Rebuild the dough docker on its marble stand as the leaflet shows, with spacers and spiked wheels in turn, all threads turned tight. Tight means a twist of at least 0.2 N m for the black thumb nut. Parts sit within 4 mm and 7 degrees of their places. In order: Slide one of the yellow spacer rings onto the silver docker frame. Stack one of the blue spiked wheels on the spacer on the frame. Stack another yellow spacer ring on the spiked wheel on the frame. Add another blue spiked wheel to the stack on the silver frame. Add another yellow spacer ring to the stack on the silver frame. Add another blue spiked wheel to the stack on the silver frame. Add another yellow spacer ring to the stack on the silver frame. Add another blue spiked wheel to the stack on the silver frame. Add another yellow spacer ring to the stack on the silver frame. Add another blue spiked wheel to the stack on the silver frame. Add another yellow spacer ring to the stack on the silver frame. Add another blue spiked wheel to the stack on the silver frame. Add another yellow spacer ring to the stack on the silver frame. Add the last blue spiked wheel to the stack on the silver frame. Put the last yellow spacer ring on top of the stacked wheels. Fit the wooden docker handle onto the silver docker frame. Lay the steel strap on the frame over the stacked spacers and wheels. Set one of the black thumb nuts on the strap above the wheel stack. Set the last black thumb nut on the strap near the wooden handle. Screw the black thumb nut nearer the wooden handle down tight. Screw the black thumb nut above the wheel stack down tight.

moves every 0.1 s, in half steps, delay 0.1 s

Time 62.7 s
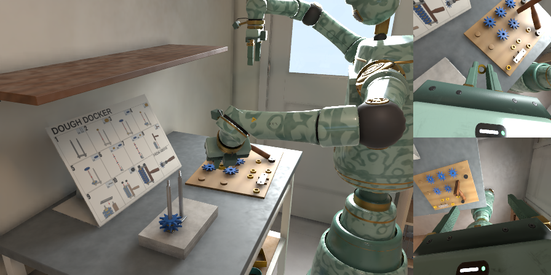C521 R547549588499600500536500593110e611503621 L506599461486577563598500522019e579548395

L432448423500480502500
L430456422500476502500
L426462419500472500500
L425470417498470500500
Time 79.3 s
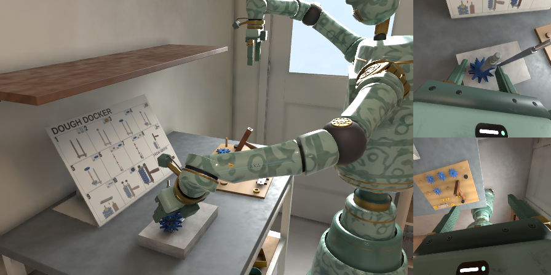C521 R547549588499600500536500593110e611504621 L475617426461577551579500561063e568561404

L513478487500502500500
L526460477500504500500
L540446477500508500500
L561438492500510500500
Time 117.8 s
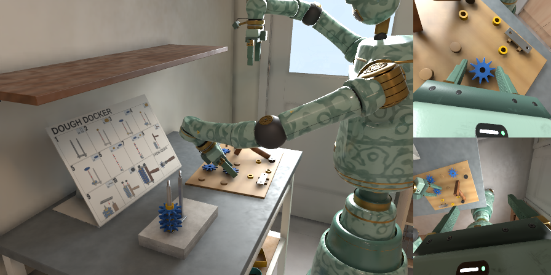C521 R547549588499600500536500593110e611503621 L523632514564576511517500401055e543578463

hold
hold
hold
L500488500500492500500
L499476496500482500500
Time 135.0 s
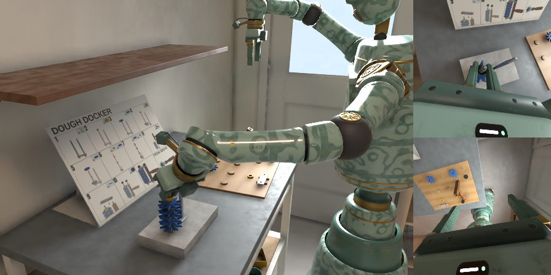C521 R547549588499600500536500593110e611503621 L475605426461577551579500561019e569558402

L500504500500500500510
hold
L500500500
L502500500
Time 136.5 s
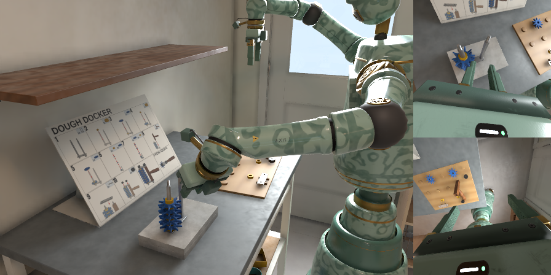C521 R547549588499600500536500593110e611503621 L494603434468577555587501549066e582545394

L535512613502526499500
L522512616500528500500
L510514617500530500500
L504514616502530500500e444556536
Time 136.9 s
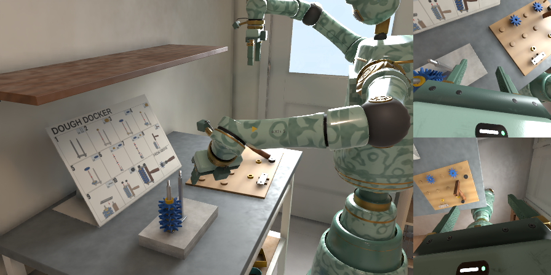C521 R547549588499600500536500593110e611503621 L499606457479577560595500532066e577552396

L502518615502532499500
L502518613500532500500
L505524612500534500500
L507524612500534500500
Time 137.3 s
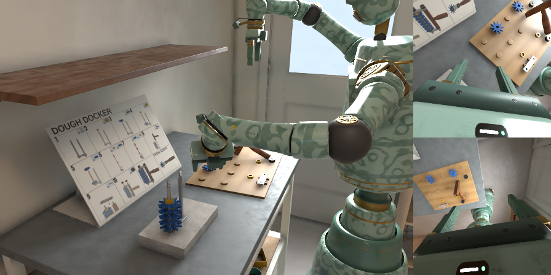C521 R547549588499600500536500593110e611503621 L500609478492577564599500512066e564564407

L507526610500534500500
L507526610500534500500
L510528609500534500500
L508530607500534500500
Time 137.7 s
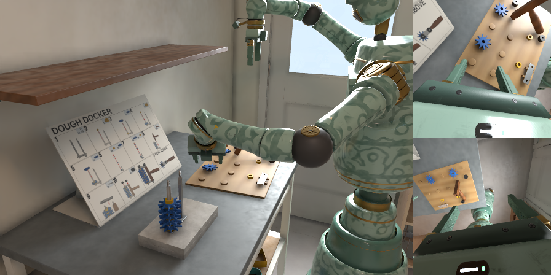C521 R547549588499600500536500593110e611503621 L501615502509577564599499486066e553572425

L508532596500532502500
L508530580501530502500
L507528549500522500500
L503522523500512500500
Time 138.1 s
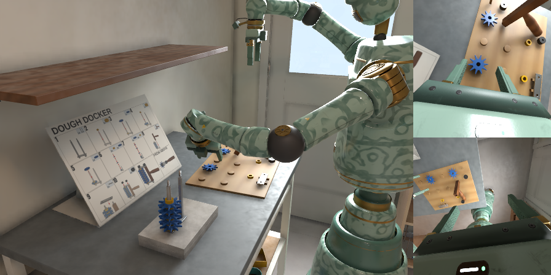C521 R547549588499600500536500593110e611503621 L503622521524577560593499463066e546577442

L501512506
L502504500500502502500
hold
L500498498500500500500
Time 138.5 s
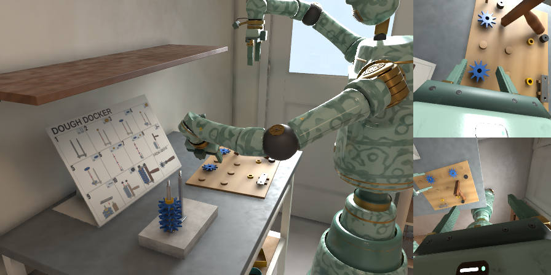C521 R547549588499600500536500593110e611503621 L503624522525577559592500460066e546577444

hold
hold
hold
hold
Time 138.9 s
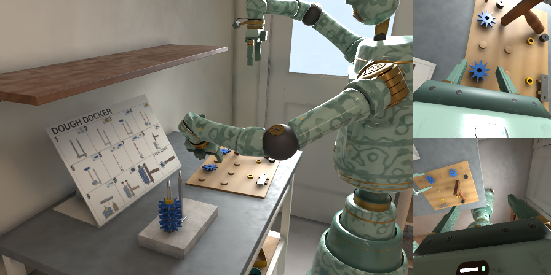C521 R547549588499600500536500593110e611504621 L503624522525577559592500461066e546577444

L500508500
L500518502
L499530504500502500500
L498534501
L498530501
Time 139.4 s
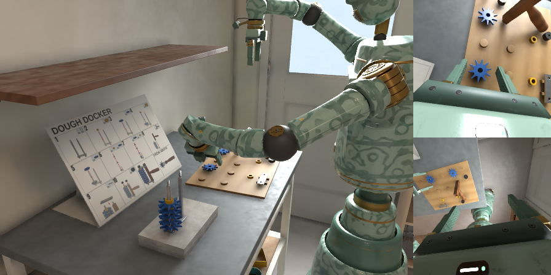C521 R547549588499600500536500593110e611504621 L503629522526577559592500460066e546580447

L500520500
L502510500
hold
hold
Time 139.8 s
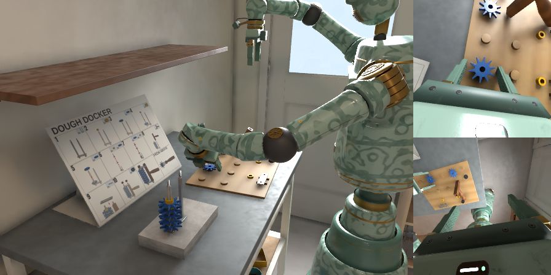C521 R547549588499600500536500593110e611504621 L503632522526577559592500460066e547581448

L500498500500500500481
hold
hold
hold
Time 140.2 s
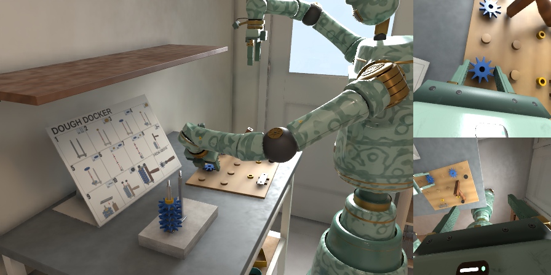C521 R547549588499600500536500593110e611504621 L502632523526577559592500460055e547581448

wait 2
L500488498500496500500
L500476492500492500500
L496462474501484502500
L489452450502478500500
L482446428500474500500
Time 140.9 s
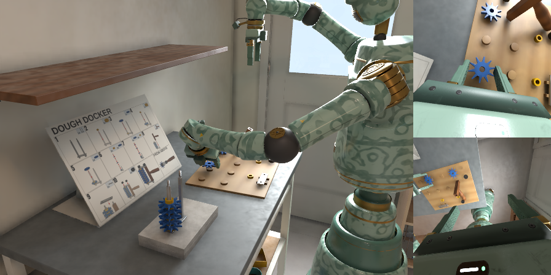C521 R547549588499600500536500593110e611504621 L502627519520577561595501468055e548578439

L479444413500472500500
L478446409500472500500
L477446406500474498500
L477446406500476498500
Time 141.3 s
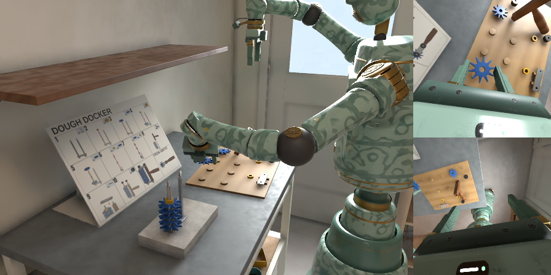C521 R547549588499600500536500593110e611504621 L496614499507577564599500490055e553571423

L477446406500476500500
L479444407500474500500
L479444407500476500500
L477444406500476500500
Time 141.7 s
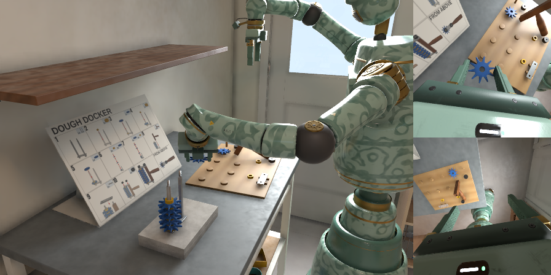C521 R547549588499600500536500593110e611504621 L491603479495577564600500508055e559563412

L475448406500476500500
L473452403500474500500
L474456401500472500500
L470464399500470500500
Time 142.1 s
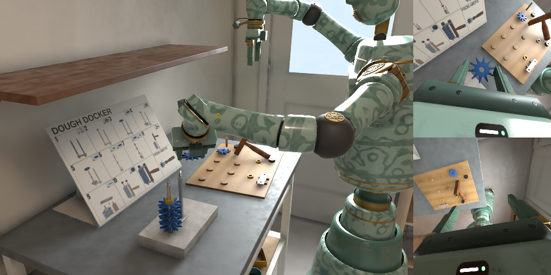C521 R547549588499600500536500593110e611504621 L486594461485576563597500524055e565557406

L469470396498468500500
L467478394498466500500
L467484394500466502500
L471496405500468502500
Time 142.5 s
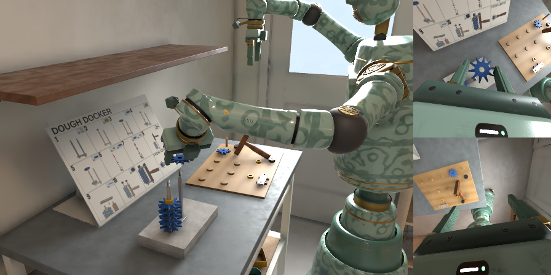C521 R547549588499600500536500593110e611504621 L478588437470577557588499548055e567554403

L477506423500472502500
L486516456498480500500
L494520482498488500500
L499514496
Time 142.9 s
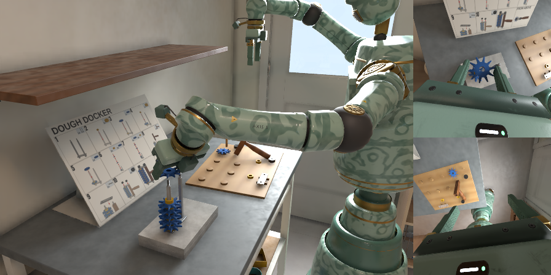C521 R547549588499600500536500593110e611504621 L475591426461577551580500561055e568554402

L500504500500498502500
L502500500
hold
hold
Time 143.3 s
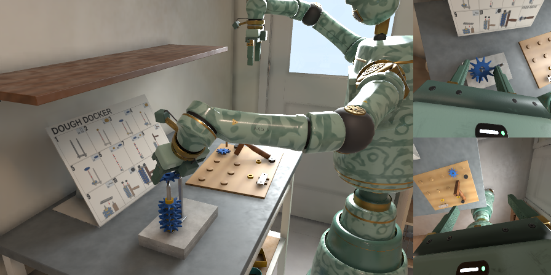C521 R547549588499600500536500593110e611504621 L475592426460577551579500561055e569554401

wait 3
L502502500
L502506500
L502510500
L500510500
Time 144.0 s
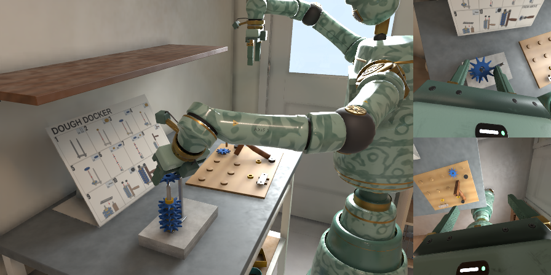C521 R547549588499600500536500593110e611504621 L475593426460577551579500561055e569554401

L500510500
L500510500
L502512499
L502512499
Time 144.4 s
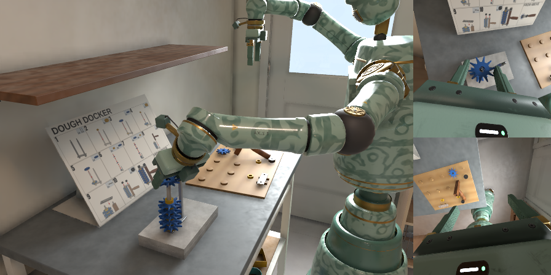C521 R547549588499600500536500593110e611504621 L475595426460577551579500561055e569555402

L502510500
L500510500
L500508500
hold
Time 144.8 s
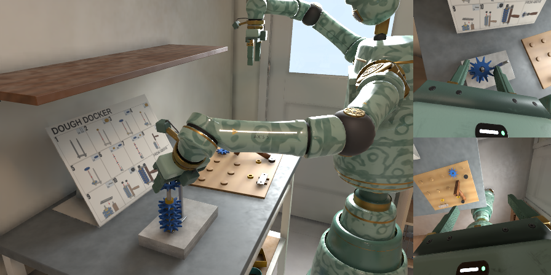C521 R547549588499600500536500593110e611504621 L475598426460577551579500561055e569556402

L502500500
L502500500
hold
L502502500
L502506500
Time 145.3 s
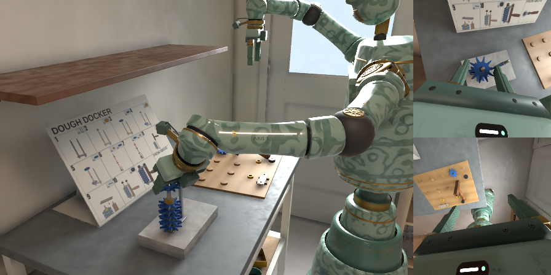C521 R547549588499600500536500593110e611504621 L475598426460577551579500561055e569556402

L500514500
L500524500
L500530500
L502524500
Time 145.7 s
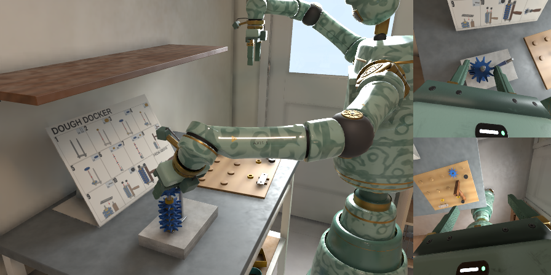C521 R547549588499600500536500593110e611504621 L475604426460577551579500561055e569557402

L502516500
hold
L500502500500500500510
L500500500500500500508
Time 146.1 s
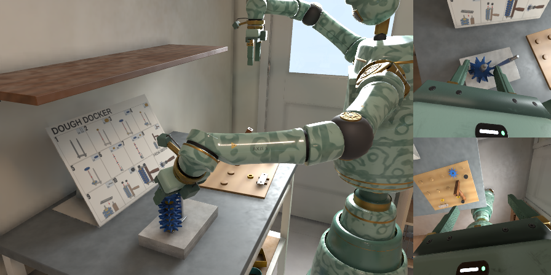C521 R547549588499600500536500593110e611504621 L475605426460577551579500561064e569558402

hold
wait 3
L506490493500502500500
L513476487500504500500
L530456478500508500500
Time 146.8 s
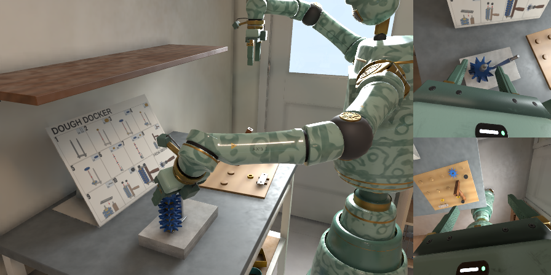C521 R547549588499600500536500593110e611504621 L475604425461577551579500561063e570557401

L548442478500512500500
L568446506500518500500
L584464544500522498469
L587488576500522498500
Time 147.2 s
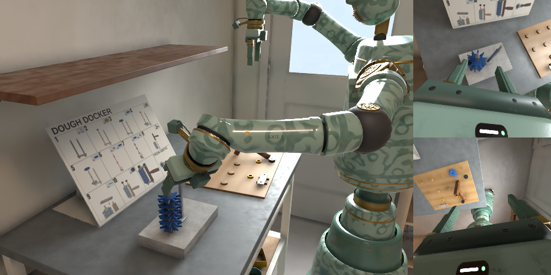C521 R547549588499600500536500593110e611504621 L486594424465577554585501553063e580548395

L582508589502522499500
L576518596502524499500
L574520597502526499500
L571522601500530498500
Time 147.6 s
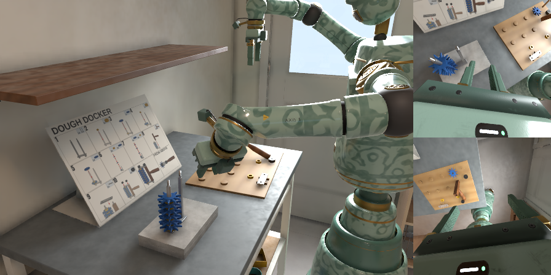C521 R547549588499600500536500593110e611504621 L502596442475577559592500539032e586540392

L571524601500534498500
L567526602502538500500
L567528602502540500500
L565530601500542498500
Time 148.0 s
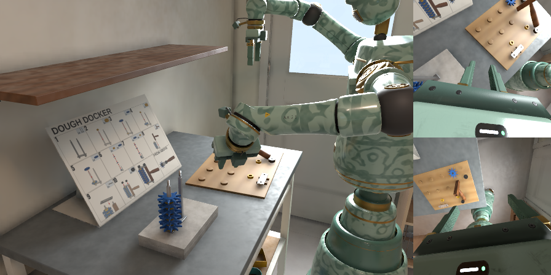C521 R547549588499600500536500593110e611504621 L517601463490577563599501515032e584544393

L560532602500544498500
L555536601500548498500e442570536
L549542600500552500500e436570547
L543546598500556500500e427578565
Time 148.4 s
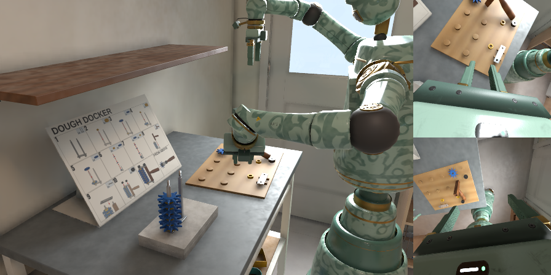C521 R547549588499600500536500593110e611503621 L530609486514577562597500478032e572557400

L537550595500560500500
L531552585500558498500
L526550572500552500500
L518540547500538500500
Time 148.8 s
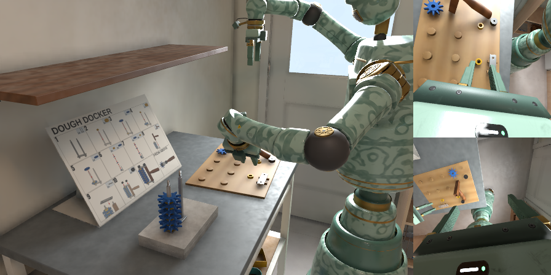C521 R547549588499600500536500593110e611503621 L537620504539577551580500440032e559573417

L509528523500522500500
L503516505500510500500
L502506500
hold
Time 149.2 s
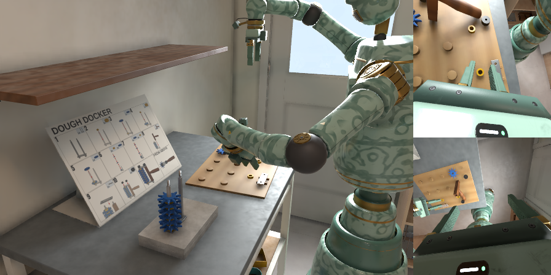C521 R547549588499600500536500593110e611503621 L538624507544576547573500432032e556576422

hold
hold
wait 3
L500500498
hold
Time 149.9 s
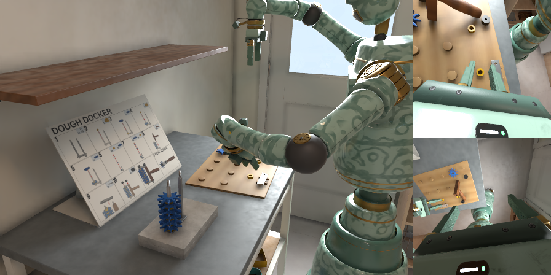C521 R547549588499600500536500593110e611503621 L538624507544577547573500432032e556576422

hold
hold
L500508498
L500518498
L500530498
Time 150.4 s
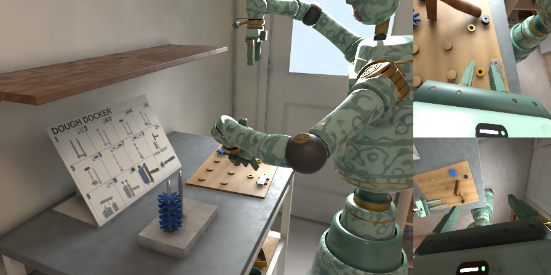C521 R547549588499600500536500593110e611503621 L538625507544577547573500432032e556576422

L500534498
L502530500
L500522500
L500512500
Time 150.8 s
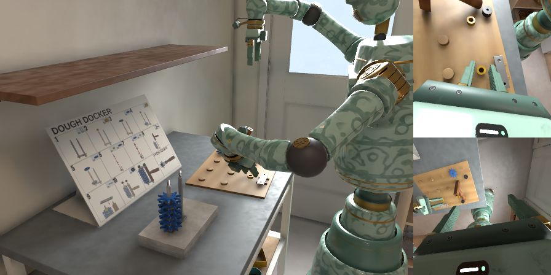C521 R547549588499600500536500593110e611503621 L538632507544576547573499432032e557579423

hold
L502502499500500502480
hold
hold
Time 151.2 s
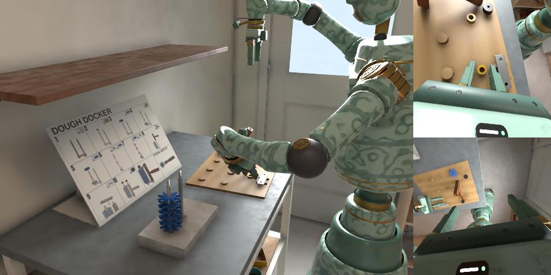C521 R547549588499600500536500593110e611503621 L538632507543577547573501432020e557579423

hold
hold
L502502500500500500492
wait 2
L500494500498496500500
L499482498499490498500
L488462483500482500500
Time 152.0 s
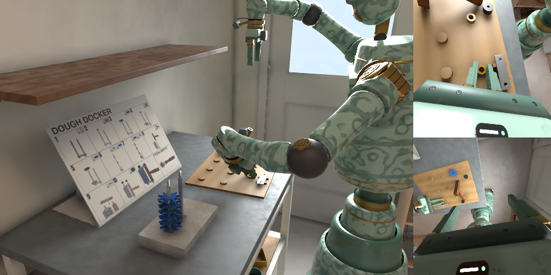C521 R547549588499600500536500593110e611503621 L538632507542577548575500434019e558578422

L473448465500474500500
L459438447500466500500
L448434434502464500500
L441436427502464500500
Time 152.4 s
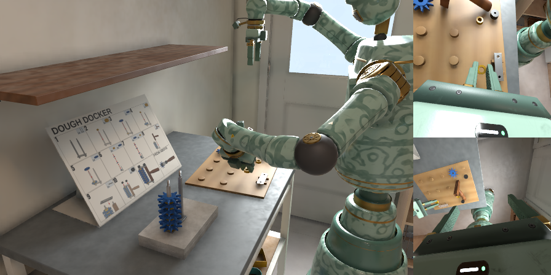C521 R547549588499600500536500593110e611503621 L531621499532577555587500450019e562569412

L440438424500464500500
L440442422500462500500
L439444420500462500500
L439448418500462500500
